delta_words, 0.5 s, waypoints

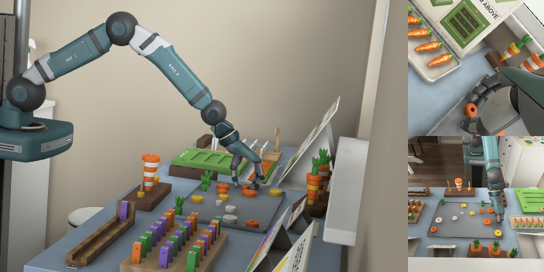R 170 495 1964, 0 100 0, 100 0 -5, 29, tips 15 25 124, 24 69 125, 7 69 125. Base. Camera 515, 2 18 98, 100 -10 0

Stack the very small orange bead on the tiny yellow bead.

R right 0 tipaway 0 close 11t500506500i500494500m500495500
